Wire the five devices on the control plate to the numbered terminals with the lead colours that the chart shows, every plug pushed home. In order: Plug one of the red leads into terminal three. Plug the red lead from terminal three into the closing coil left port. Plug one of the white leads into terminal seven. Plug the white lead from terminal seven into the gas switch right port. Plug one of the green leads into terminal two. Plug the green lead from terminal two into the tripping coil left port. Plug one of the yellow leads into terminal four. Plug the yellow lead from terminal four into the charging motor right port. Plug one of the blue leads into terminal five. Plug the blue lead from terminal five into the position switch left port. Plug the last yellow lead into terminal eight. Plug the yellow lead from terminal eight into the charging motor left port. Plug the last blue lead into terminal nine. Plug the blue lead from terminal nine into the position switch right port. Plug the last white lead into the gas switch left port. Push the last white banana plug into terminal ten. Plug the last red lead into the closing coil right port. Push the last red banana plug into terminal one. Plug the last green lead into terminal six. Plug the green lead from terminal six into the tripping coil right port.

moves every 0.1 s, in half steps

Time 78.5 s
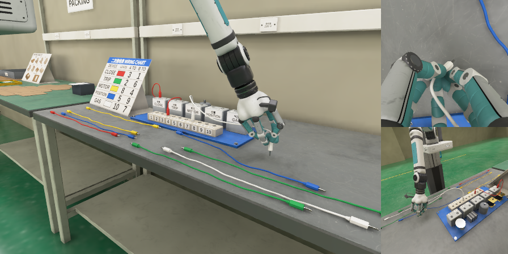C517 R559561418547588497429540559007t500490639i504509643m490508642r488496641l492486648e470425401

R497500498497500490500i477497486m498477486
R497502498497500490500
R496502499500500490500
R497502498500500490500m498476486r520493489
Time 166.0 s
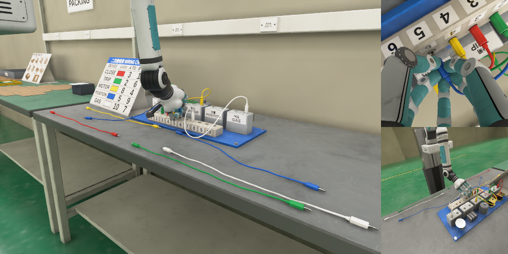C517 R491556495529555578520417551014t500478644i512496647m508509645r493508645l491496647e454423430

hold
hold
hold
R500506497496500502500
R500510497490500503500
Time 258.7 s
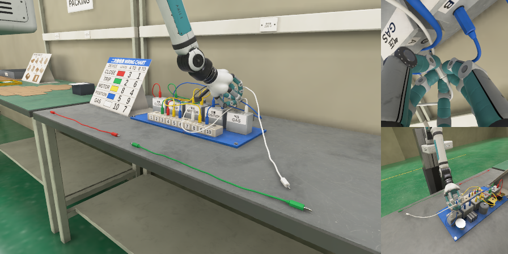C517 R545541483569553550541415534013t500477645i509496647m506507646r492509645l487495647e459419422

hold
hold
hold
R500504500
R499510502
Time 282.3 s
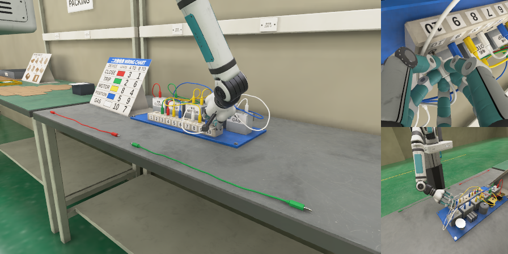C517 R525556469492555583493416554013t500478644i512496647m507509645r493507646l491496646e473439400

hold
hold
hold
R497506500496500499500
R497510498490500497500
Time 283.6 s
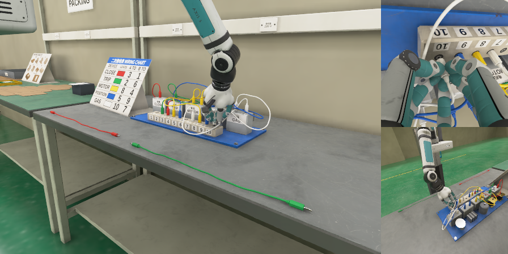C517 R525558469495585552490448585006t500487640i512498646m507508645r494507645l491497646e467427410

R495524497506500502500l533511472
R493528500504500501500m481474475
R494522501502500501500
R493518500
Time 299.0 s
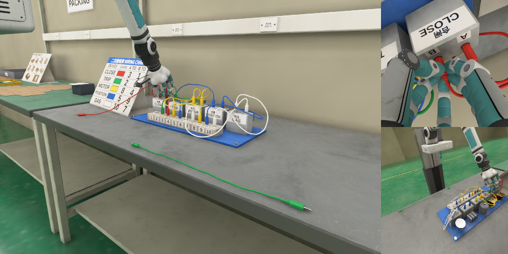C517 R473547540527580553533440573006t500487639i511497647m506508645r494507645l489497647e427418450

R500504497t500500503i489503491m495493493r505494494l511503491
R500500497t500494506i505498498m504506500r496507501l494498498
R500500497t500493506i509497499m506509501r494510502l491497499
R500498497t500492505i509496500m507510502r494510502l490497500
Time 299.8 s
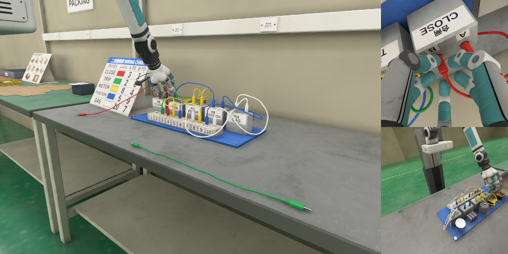C517 R472546539526581552534442574029t500478647i521493647m514519647r487518647l479493646e426415449

R491458481t500495499i505499500m506509500r497504500l495499500
R480448476495508507500
R465442473488516516500l497499500
R446446476485522521500m501502500
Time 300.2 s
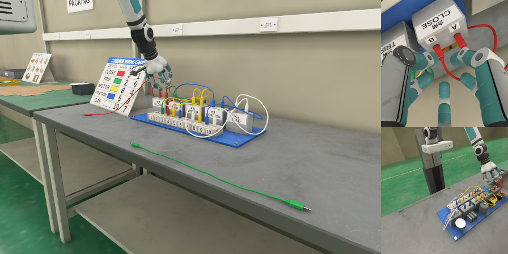C517 R468535535524584548541446574042t500473646i525492647m520527647r484521647l475492646e423405446

R428456480484522523500m497496500
R413466484489522522500
R402474489498522520500m497495500
R397486493500520520500
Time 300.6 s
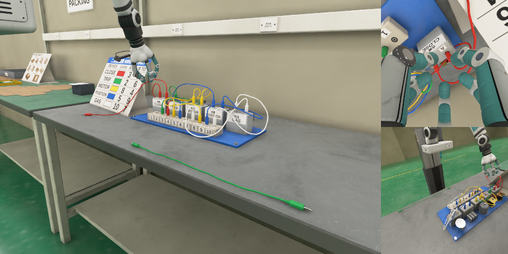C517 R450528532518591538560459569039t500473646i526492647m517523647r484522647l474491646e414395443

R395494496498520520500
R394500498492520521500
R396504502490520520500
R397510503488520521500
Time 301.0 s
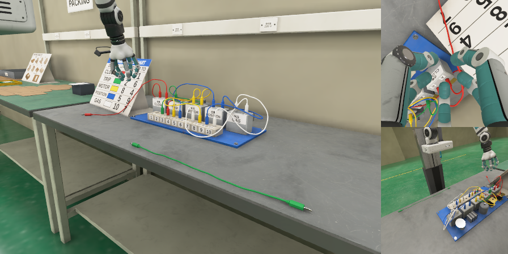C517 R427528532510594532575472560038t500473646i526492647m516522647r484522647l474491646e405393444

R397516503486520520500
R398522506486520517500
R399528507484522516500
R402534506482522514500
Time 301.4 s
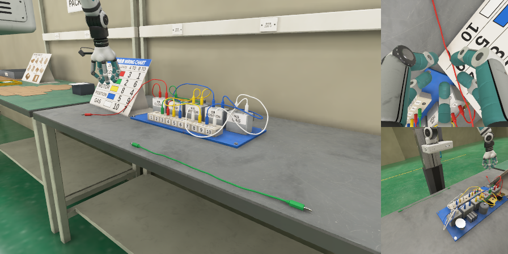C517 R404533533502598521586488549038t500473646i526492647m516522647r484522647l474491646e396398449

R405542506483522513500
R412550506483524513500
R419558506485524511500
R435562505484524508500
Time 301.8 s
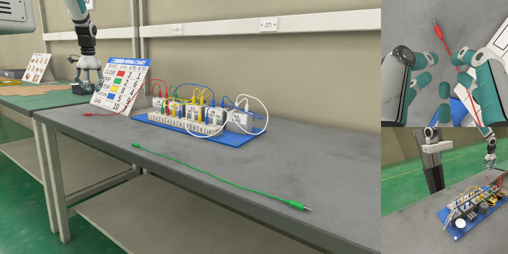C517 R385544535496600508594501533038t500473646i526492647m516522647r484522647l474491646e388410456

R452564502485522507500
R472560502488522506500
R486554500491520506500
R494532498495512504500
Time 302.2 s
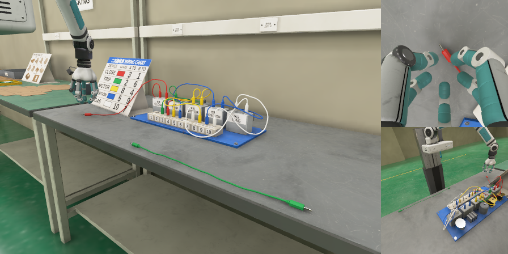C517 R377558535492600499598508517038t500473646i526492647m516522647r484522647l474491646e385425462

hold
hold
hold
R513528502502498501500
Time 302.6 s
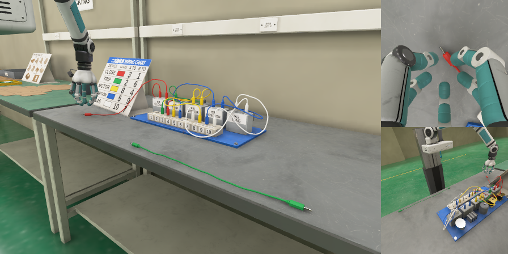C517 R377559535492600498598508515038t500473646i526492647m516522647r484522647l474491646e385426462

R524556507502496501500
R519560504
R507542500
R502528497
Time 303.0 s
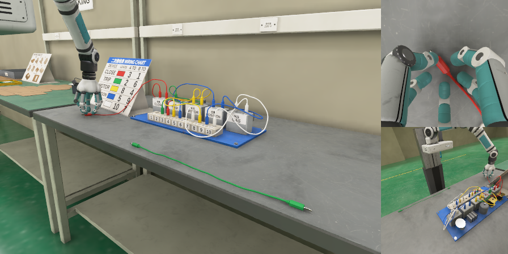C517 R380571537491600498598509517038t500473646i526492647m516522647r484522647l474491646e387437464

R500516497t500501500i498500500m498499500r502498500l501501500
R502508497t500500501i495501500m497496500r503495500l504502500
R502508497t500500501m497496500r503495500
R502510497t500501500i495502500m497495500r504495500l505501500
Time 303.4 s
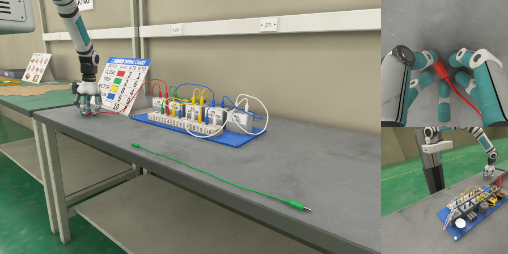C517 R380572537491600499598509517036t500471647i522493647m514519647r485519647l477493647e387439464

Rt500501499i495502500m497495500r504495499l505501500
R501510496i495502500m497495500r504495499l505501500
Ri495502500m496495500r504495500l505502500
R501506496t500501500i495502500m496495500r504496500l505502500
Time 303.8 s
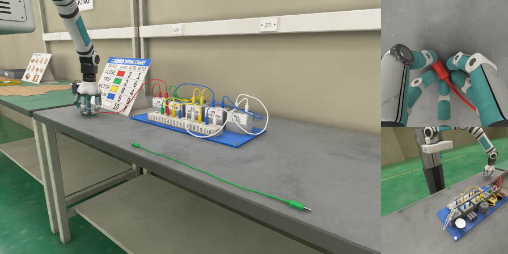C517 R380572537491600499598509517028t500470647i517495647m510515647r489514647l482494647e387439464

Ri495502500r504496500l505502500
R500506493t500501500i494502500m496494500r504495500l505502500
R499504492i494502500m496494499r504495500l503501500
Ri494502499m497496499r500499499l500500499
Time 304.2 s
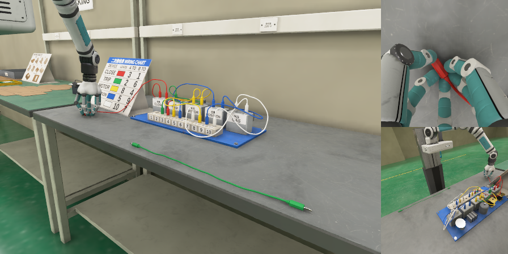C517 R380572537491600499598509517023t500469647i512496648m508510648r492511648l486496648e387439464

R499502494t500506498i492502496m494493495r505493495l508502496
R499498494t500517493i480507486m486482486r513481486l521507487
R500490493t500525487i470510474m481473474r520472475l532510476
R500476493t500527485i467511470m479470470r522470471l535511472
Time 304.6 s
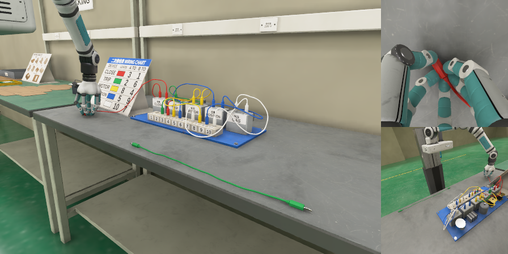C517 R380572537491600499598509517017t500472646i509497647m506509647r493510647l487496647e387438464

R501462496l534511472
R501448498t500520488i468512471m480473472
R500444497
R500462497
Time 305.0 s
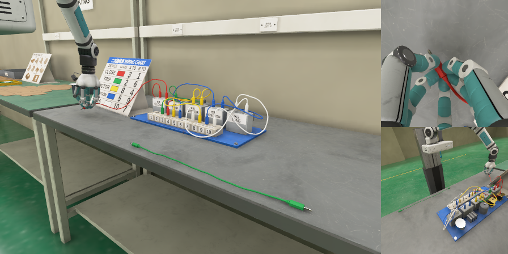C517 R380562537491600499598509517013t500476644i509496647m506507646r494508646l488495647e387429463

R500486497
hold
hold
R512476494500500493500
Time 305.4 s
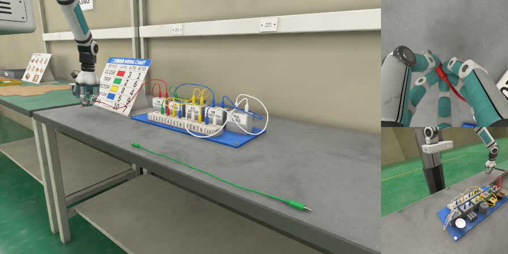C517 R380561537491600499598509517013t500476644i509496647m506507646r494508646l488495647e387428462

R527454490499500487500
R546446484498500479500
R565452478495502469500
R576458476497504463500
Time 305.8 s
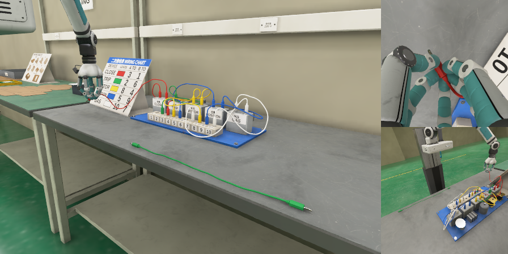C517 R390551534506600497598494516013t500476644i509496647m506507646r494508646l488495647e387419460

R582466475498504462500
R585472474498504462500
R585474474499502460500
R586476473500502458500
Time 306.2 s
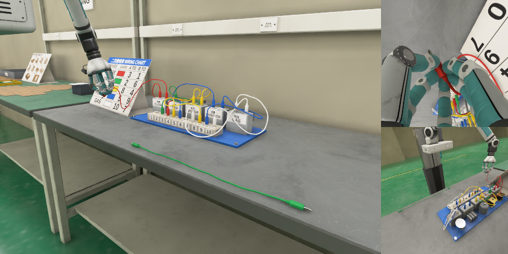C517 R408545529533594496594468514013t500476644i509496647m506507646r494508646l488495647e388414458

R586480473502502460500
R589484472503502461500
R593486473505500462500
R596488473506500460500
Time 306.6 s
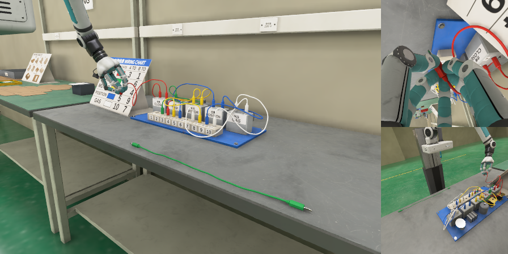C517 R428541524558581497581443512013t500476644i509496647m506507646r494508646l488495647e390413458

R597490474509498460500
R600494473511496464500
R603500473513496465500
R596512475512494469500
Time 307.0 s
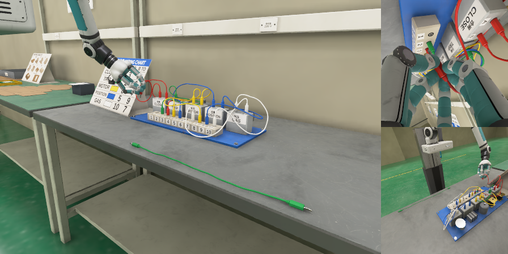C517 R450539519577563504563423508013t500476644i509496647m506507646r494508646l488495647e396416458

R583524483511492474500
R557540489508492481500
R530550492507494487500
R511548495502496494500
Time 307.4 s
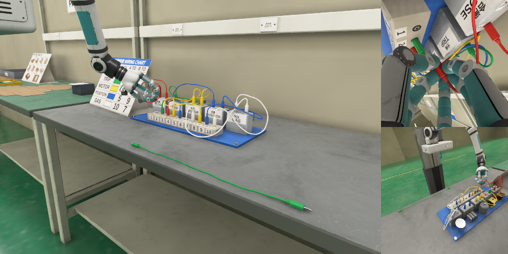C517 R463547517585552511551414506013t500476644i509496647m506507646r494508646l488495647e402425461

R502536497
R501518498
hold
R501500496
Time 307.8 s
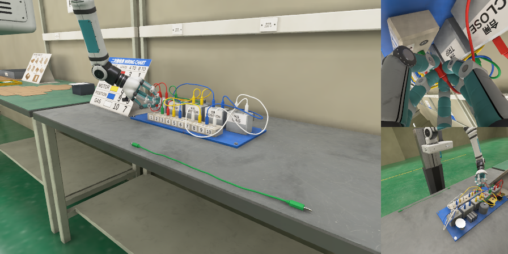C517 R464552517585551512550414507013t500476644i509496647m506507646r494508646l488495647e402430462

hold
hold
R500506497501500498500
R500512497
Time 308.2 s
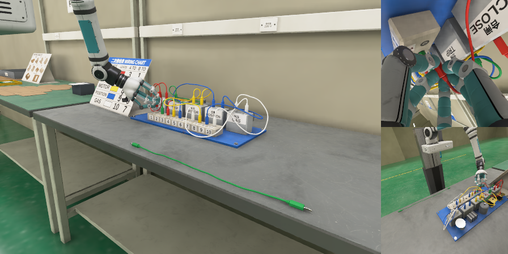C517 R464553517586550512550414506013t500476644i509496647m506507646r494508646l488495647e402431462

R500514497501500498500
R501510498
R500510497
R500508497
